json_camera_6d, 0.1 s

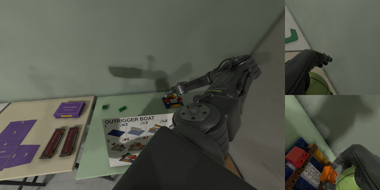R 282 9 846, 36 59 73, -19 -71 67, 16, tips 15 25 124, 15 66 125, 7 45 63, -10 43 56, -22 42 50. L -529 -16 200, 23 -39 89, 97 14 -19, 96, tips 15 12 123, 21 -106 124, 4 -106 125, -13 -107 122, -28 -104 102. Base. Head -50 46. Camera 689, 0 -69 -72
{"right": {"position": [0.282, 0.009, 0.846], "rotation": [-0.913, 0.382, 0.143, -0.194, -0.714, 0.673], "gripper": 0.016, "thumb": [0.015, 0.025, 0.124], "index": [0.015, 0.066, 0.125], "middle": [0.007, 0.045, 0.063], "ring": [-0.010, 0.043, 0.056], "little": [-0.022, 0.042, 0.050]}, "left": {"position": [-0.529, -0.016, 0.200], "rotation": [0.054, -0.909, -0.414, 0.972, 0.144, -0.188], "gripper": 0.096, "thumb": [0.015, 0.012, 0.123], "index": [0.021, -0.106, 0.124], "middle": [0.004, -0.106, 0.125], "ring": [-0.013, -0.107, 0.122], "little": [-0.028, -0.104, 0.102]}, "base": [0.000, 0.000, 0.000], "head": [-0.870, 0.801]}

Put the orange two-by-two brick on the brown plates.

{"right": {"position": [0.282, 0.012, 0.849], "rotation": [-0.912, 0.382, 0.148, -0.190, -0.714, 0.674], "gripper": 0.000, "thumb": [0.016, 0.040, 0.120], "index": [0.017, 0.051, 0.121], "middle": [0.007, 0.045, 0.063], "ring": [-0.010, 0.043, 0.056], "little": [-0.021, 0.041, 0.051]}, "left": {"position": [-0.529, -0.016, 0.200], "rotation": [0.054, -0.909, -0.414, 0.972, 0.143, -0.188], "gripper": 0.096, "thumb": [0.015, 0.012, 0.123], "index": [0.021, -0.106, 0.124], "middle": [0.004, -0.106, 0.125], "ring": [-0.013, -0.107, 0.122], "little": [-0.028, -0.104, 0.102]}, "base": [0.000, 0.000, 0.000], "head": [-0.869, 0.801]}
